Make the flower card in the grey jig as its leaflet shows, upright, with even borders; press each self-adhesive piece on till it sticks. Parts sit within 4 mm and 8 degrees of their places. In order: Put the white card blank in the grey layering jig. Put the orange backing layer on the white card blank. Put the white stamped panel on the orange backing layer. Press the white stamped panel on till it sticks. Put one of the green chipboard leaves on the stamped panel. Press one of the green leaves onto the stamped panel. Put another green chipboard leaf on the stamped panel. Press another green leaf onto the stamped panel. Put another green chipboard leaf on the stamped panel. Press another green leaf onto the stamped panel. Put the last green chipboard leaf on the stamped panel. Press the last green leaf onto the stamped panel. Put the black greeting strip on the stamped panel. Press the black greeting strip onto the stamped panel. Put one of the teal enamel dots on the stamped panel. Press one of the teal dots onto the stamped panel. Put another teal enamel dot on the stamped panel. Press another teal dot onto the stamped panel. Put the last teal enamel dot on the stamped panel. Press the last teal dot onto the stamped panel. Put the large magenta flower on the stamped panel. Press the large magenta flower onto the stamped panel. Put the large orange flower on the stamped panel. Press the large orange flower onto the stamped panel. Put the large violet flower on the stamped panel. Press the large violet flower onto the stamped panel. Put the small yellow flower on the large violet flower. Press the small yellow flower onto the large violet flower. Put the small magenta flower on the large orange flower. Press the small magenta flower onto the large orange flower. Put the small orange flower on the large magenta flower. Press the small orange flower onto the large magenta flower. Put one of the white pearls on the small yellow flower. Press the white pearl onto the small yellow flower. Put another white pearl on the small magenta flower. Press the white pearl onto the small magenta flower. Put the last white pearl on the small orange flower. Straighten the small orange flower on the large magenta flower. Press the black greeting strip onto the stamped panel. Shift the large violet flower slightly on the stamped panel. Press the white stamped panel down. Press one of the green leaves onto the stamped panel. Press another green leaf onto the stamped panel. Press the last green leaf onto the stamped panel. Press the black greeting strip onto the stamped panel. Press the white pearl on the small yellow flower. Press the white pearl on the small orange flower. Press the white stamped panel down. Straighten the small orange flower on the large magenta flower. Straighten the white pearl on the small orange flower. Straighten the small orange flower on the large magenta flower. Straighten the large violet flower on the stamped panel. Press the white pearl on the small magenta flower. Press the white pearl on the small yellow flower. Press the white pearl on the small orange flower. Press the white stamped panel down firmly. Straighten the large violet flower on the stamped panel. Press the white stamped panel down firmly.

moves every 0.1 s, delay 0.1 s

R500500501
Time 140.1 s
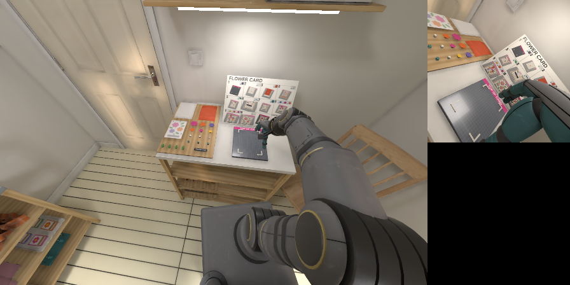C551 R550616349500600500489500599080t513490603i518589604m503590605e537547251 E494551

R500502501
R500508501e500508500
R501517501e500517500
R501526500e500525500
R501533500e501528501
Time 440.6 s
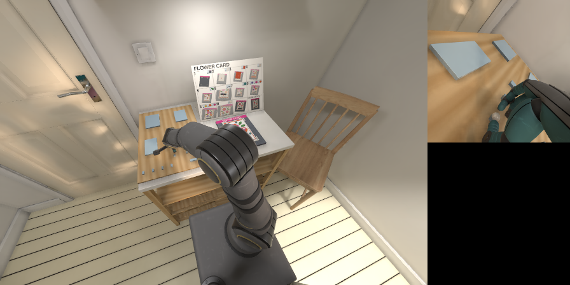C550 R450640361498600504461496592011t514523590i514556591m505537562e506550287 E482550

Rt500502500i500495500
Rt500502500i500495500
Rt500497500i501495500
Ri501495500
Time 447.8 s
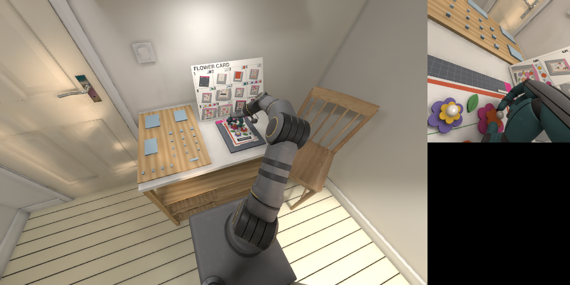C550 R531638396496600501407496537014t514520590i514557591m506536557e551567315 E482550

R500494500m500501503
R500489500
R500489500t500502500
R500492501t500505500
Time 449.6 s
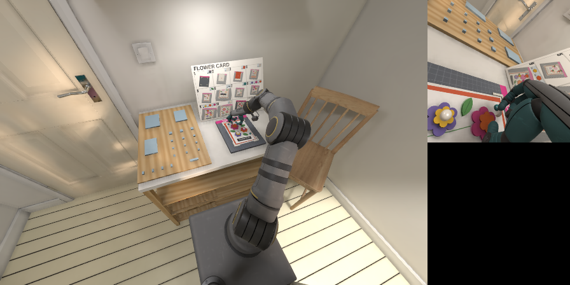C550 R531635396496600501407496537012t514522591i514556591m506537562e550566314 E482550

hold
R500499500
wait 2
R503500499
R505500499
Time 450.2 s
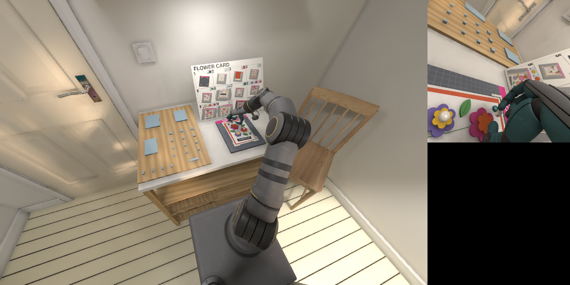C550 R531633396496600501407496537012t514522591i514556591m506537562e550566314 E482550

R507501499
R508501499
R509501499
R509501499
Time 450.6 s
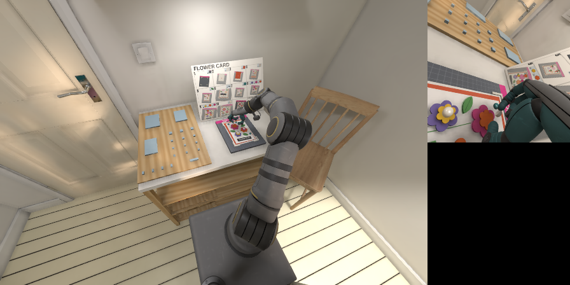C550 R533634396496600501407496537012t514522591i514556591m506537562e551566314 E482550

R507502499
R504503500
R502504500
R500504500
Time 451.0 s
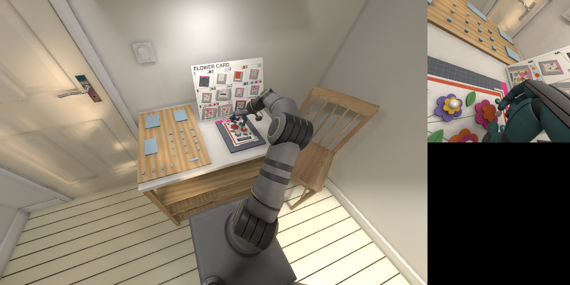C550 R535634396496600501407495537012t514522591i514556591m506537562e552567314 E482550

R500503499
R499502498
R499501497
R498501496
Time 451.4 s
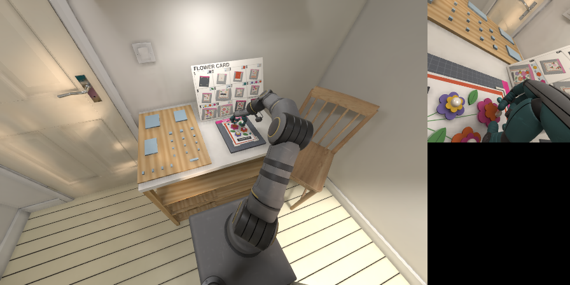C550 R535635395496600501407496537012t514522591i514556591m506537562e552567314 E482550

R498501496
R498501496
R498501496
R498501496
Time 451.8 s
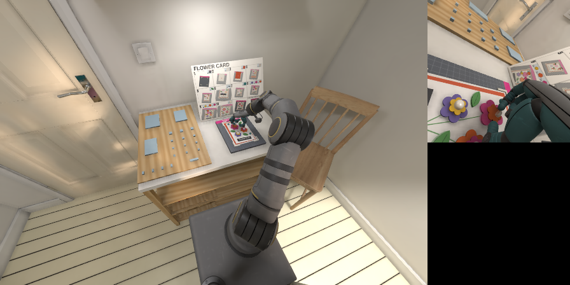C550 R534636394496600501407496537012t514522591i514556591m506537562e552566313 E482550

R498502496
R499502496
R499502497
R499502497
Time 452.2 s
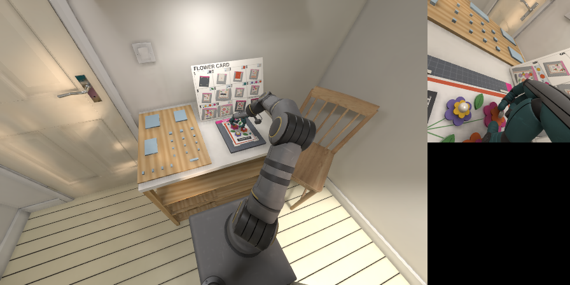C550 R534636393496600501407496537012t514522591i514556591m506537562e552565312 E482550

R499502498
hold
hold
hold
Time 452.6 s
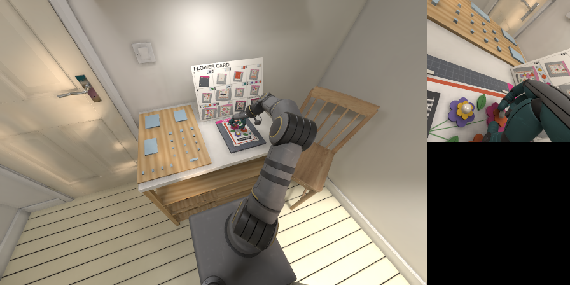C550 R534637392496600501407496537012t514522591i514556591m506537562e552565312 E482550

hold
hold
R500501500
R499502499
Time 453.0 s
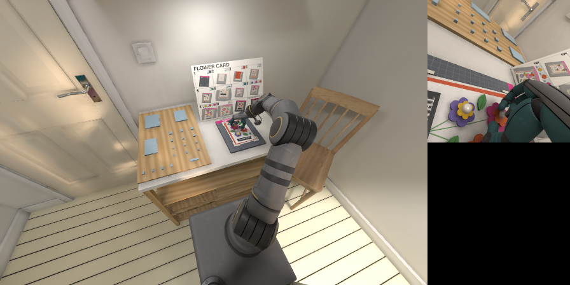C550 R534637392496600501407496537012t514522591i514556591m506537562e552565312 E482550

R499502498
R499502498
R499502497
R499502497
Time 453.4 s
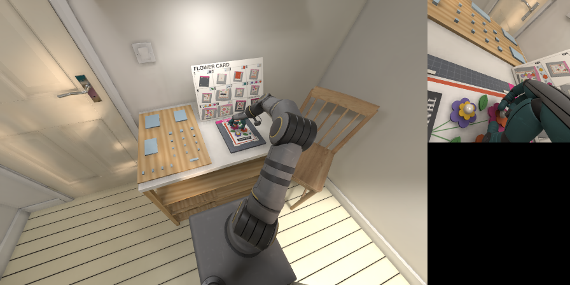C550 R533638392496600501407496537012t514522591i514556591m506537562e552564312 E482550

hold
hold
hold
hold
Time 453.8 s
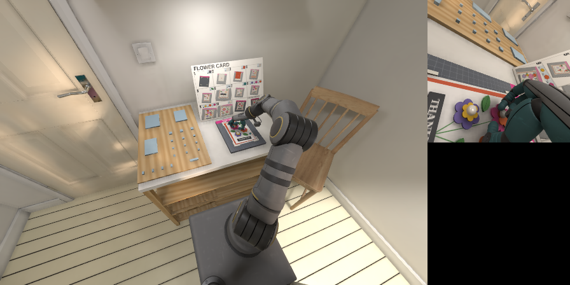C550 R533638391496600501407496537012t514522591i514556591m506537562e552564311 E482550

hold
hold
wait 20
R500500500499500497500
R499500500498500494500
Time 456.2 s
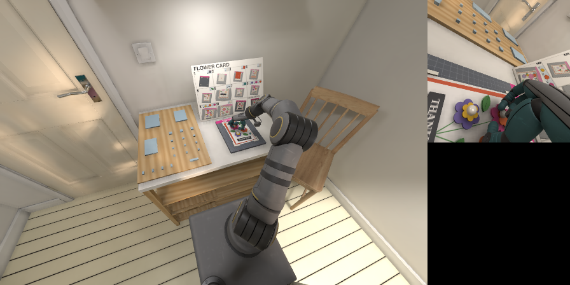C550 R533638391496600501407496537012t514522591i514556591m506537562e552564311 E482550

R499500500498500492500
R499499500497500491500
R500500500497500491500
R500500500497500492500
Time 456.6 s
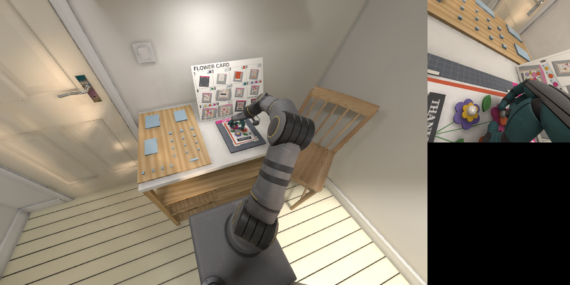C550 R533638391503600499407503537012t514522591i514556591m506537562e549563312 E482550

R499500499497500494500
R499500498
R499501497
R499500497
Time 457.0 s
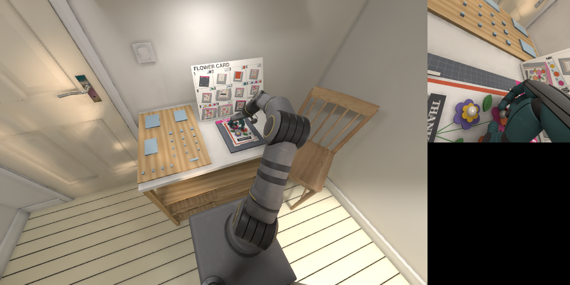C550 R533638390510599496407511536012t514522591i514556591m506537562e547563312 E482550

R499500498
hold
hold
hold
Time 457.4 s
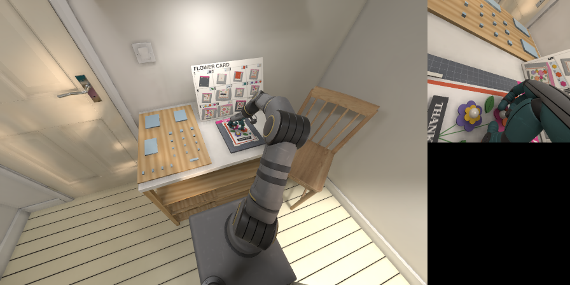C550 R533638389511599496408511536012t514522591i514556591m506537562e547562312 E482550

hold
hold
hold
R500498500
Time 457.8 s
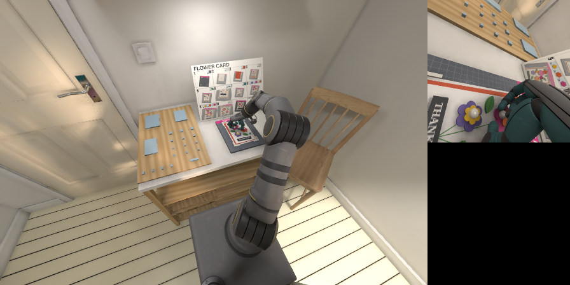C550 R533638389511599496408511536012t514522591i514556591m506537562e547562312 E482550

R500496500
R500496501
R500497503
R500498504
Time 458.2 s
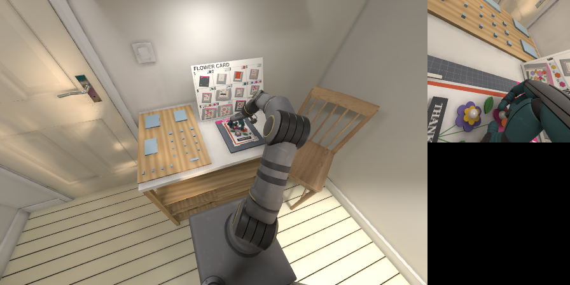C550 R533638389511599496408511536012t514522591i514556591m506537562e547562311 E482550

R500499505
R500499505
R500500506
R500500506
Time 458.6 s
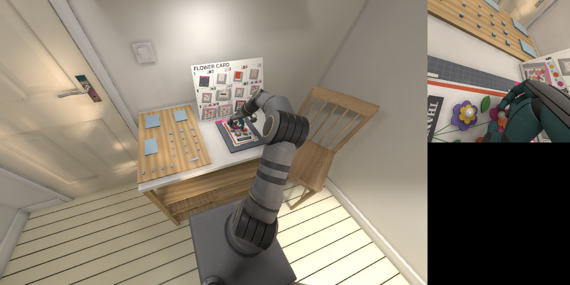C550 R533637391511599496408511536012t514522591i514556591m506537562e547563312 E482550

R500500506
hold
hold
hold
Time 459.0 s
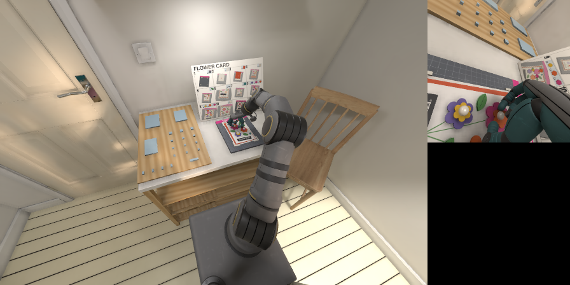C550 R533637392510599495408511536012t514522591i514556591m506537562e547564314 E482550

hold
hold
R501500500497500503500
R501500501493500505500
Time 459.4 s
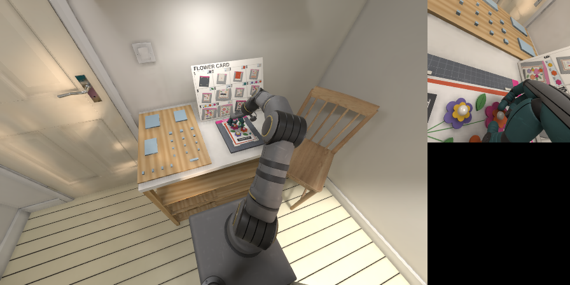C550 R533637393511599496408511536012t514522591i514556591m506537562e547564314 E482550

R501500501491500508500
R501500502489500509500
R501501501489500509500
R501501501489500509500
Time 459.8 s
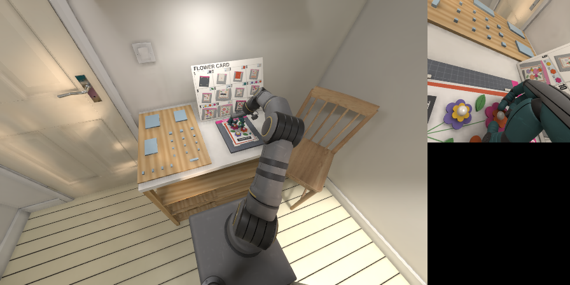C550 R533637393504599487407508535012t514522591i514556591m506537562e548568317 E482550

R501501501489500509500
R501501501489500509500
R501501501489500509500
R501501501489500509500
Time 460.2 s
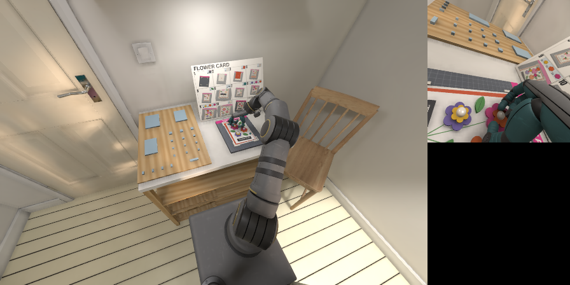C550 R533637393494597476406503535012t514522591i514556591m506537562e550576322 E482550

R501501501489500509500
R501501501489500508500
R500501500492500506500
R498500499
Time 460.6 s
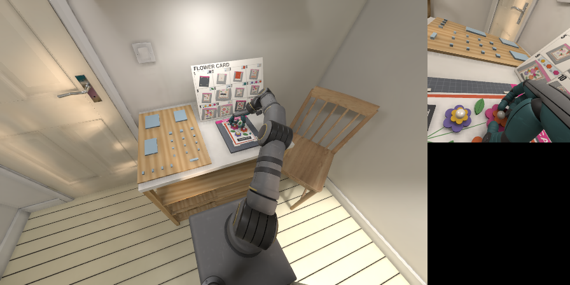C550 R533638393485592464406498535012t514522591i514556591m506537562e551586327 E482550

hold
R497499498
hold
hold
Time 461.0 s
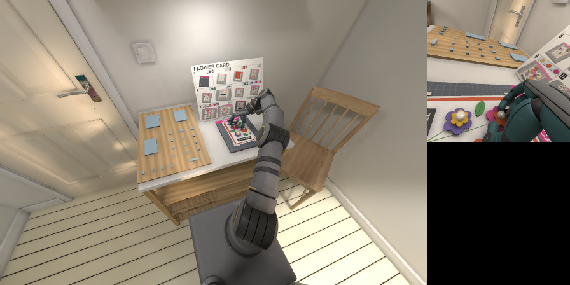C550 R532638392482590461406497535012t514522591i514556591m506537562e551588328 E482550

hold
hold
R500499501502495497500t500499500i500501500
R500499501505491493500
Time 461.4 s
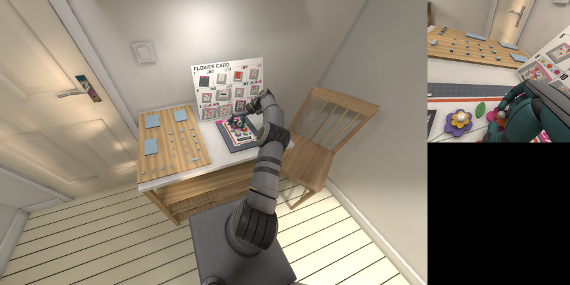C550 R532638392482590461406496535012t514522591i514556591m506537562e551588328 E482550

R500499501507487490500
R500498501509486489500
R500498502509485488500
R499498502509484488500
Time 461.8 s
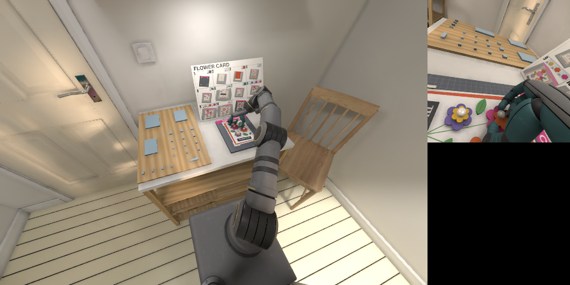C550 R533637392494593465403503524013t514521591i514557591m506537562e549587329 E482550

R500498502509484488500
R499497501509484489500t500501500
R499498501509484489500i500499500
R498498501509485488500t501502500i500498500
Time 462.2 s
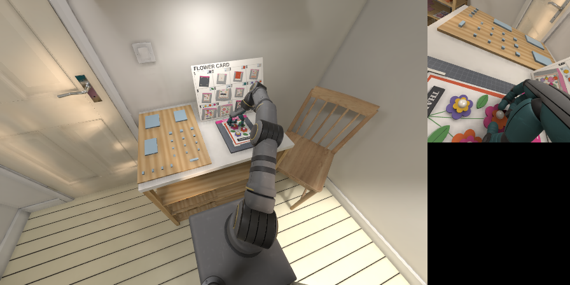C550 R533637393511596475401514508013t514521591i514557591m506537562e545585328 E482550

R498498501509485488500t500502499i500498499
R498498501509485488500t500502500i500498500
R498498500509484488500
R498499500509484489500t500502499i500497499m500500498
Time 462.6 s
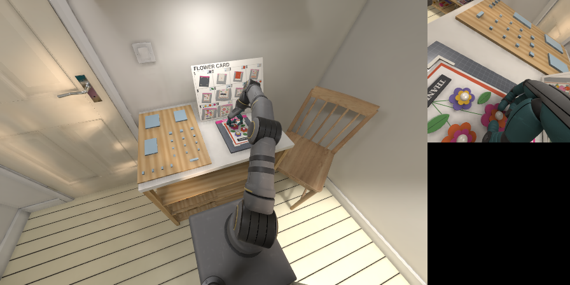C550 R533637394527596488404526493010t514523590i515555591m506537562e541580327 E482550

R498499500509484489500t500501500i500500501m500499500
R498499500509485489500t500501499i500498499
R498499500509485488500t500500501i500499501m500500501
R498499500509486489500t501500500i500499500
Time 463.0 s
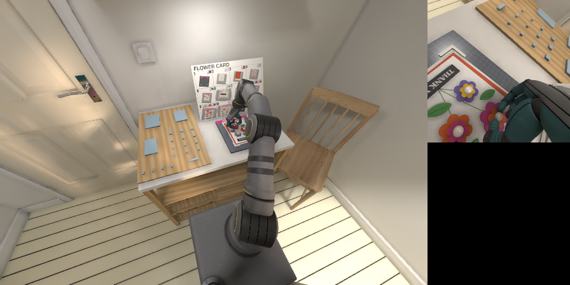C550 R533636395539592503410539480008t514525590i515554592m506536562e538574324 E482550

R498500499507489492500t501503499i501497499m500500498
R497501499t500504500i500496500m500500501
R497501499i501495500
R497502499500499499500t500503501i500496501
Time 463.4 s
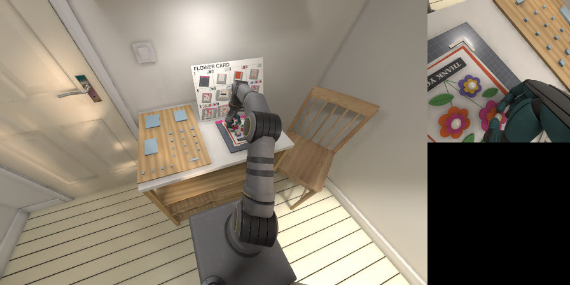C550 R530636397547587515417549473004t515527590i515551591m506536561e534568323 E482550

hold
Rt500502500
Rt500499500
Rt500501499i500497499m500500499
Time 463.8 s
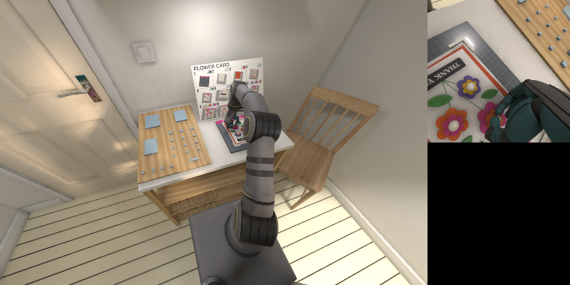C550 R532637395547587516418550472000t515529591i515548592m506536563e535569321 E482550

Rt500501500i500499500
Rt500501499i500498499
Rt501504498i501497498m500500498
Rm500500497
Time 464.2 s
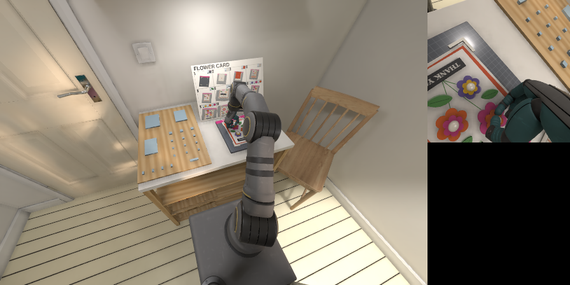C550 R532637395547587516418550472000t515530590i516546592m506536562e535569321 E482550

Rt500503499
Rm500500497
R500499500500501500500i499500500
R501499500501507502500t500500501i500501501m500500499
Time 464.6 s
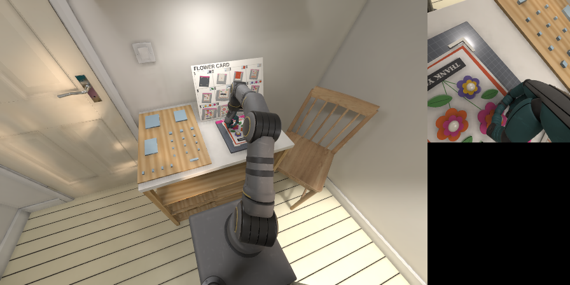C550 R532637395547587516418550472000t515533589i516544590m506536559e535569321 E482550

R501499500502514505500t500498501i499504501m500500502
R502498500503520507500t500496501i499506501m499500504
R503498499503522508500m499500504
R503498499503523508500t500495501i499505501m500500502
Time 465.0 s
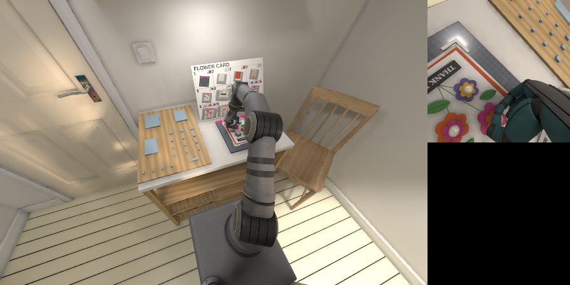C550 R532637394546588512414547483000t515532590i516547591m506536559e536568320 E482550

R503499498503523508500t500497501m500500501
R503499498503523507500t500497500i500503500m500500501
R502499498503523507500t500498500i500502500
R501499499503523508500
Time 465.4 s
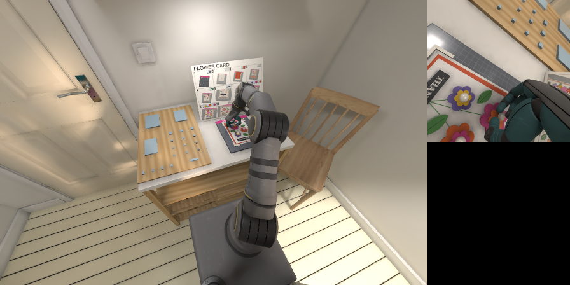C550 R532637394540591504409540507004t515527591i515552592m505536562e538565317 E482550

R501500499503524508500
R501501499504524508500
R500501499503523508500
R499501499503523508500
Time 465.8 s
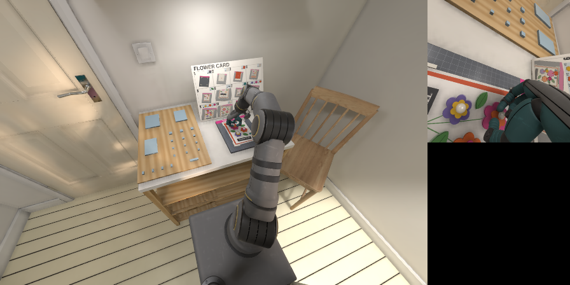C550 R532637393533594498411532531006t515526590i515553592m505536562e539562314 E482550

R499500499503523508500
R499500499503523507500
R499500500503523507500
R499501500503523507500
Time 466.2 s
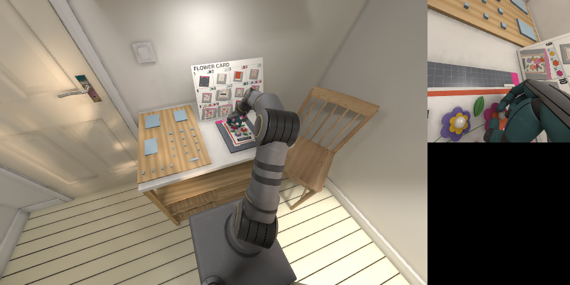C550 R532637393525597494418524551006t515526590i515553592m505536562e539559310 E482550

R500501500504523508500
R500501500504523508500
R500500500503523508500
R499500500503524508500
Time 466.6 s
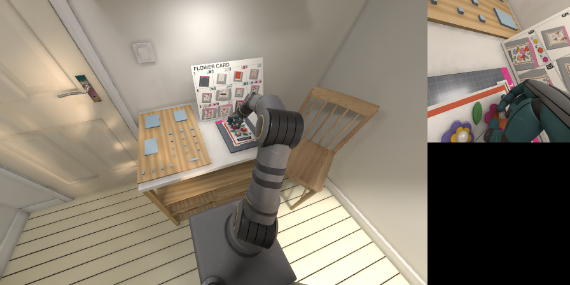C550 R531637392514599493434515574006t515526590i515553592m505536562e539557307 E482550

R499500500503522507500
R499500500502516505500
hold
hold
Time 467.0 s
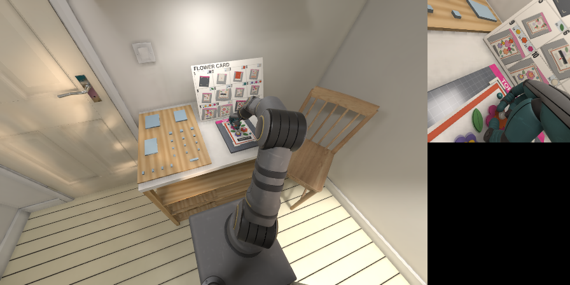C550 R531638392504600493452508588006t515526590i515553592m505536562e538555304 E482550

hold
hold
hold
R501500501497500505500
